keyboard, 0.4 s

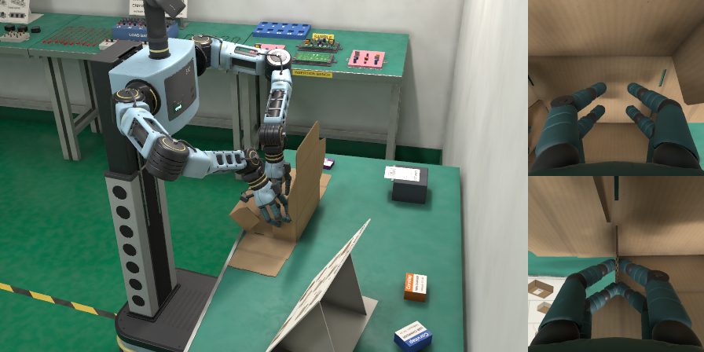R 32 1118 1539, 49 85 -19, 37 0 93, 0, tips 18 -6 131, 19 8 131, -19 6 130, -19 -3 127. L 25 1138 1712, 10 99 -4, 37 0 93, 27, tips 18 23 131, 19 -20 131, -19 -24 131, -19 23 131. Base. Camera 1193, -1 53 85, 100 2 0

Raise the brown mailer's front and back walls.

L> a5 r56 w66 k4 l13 z4 index 0 -2 0 middle 0 2 -1 ring 0 1 0
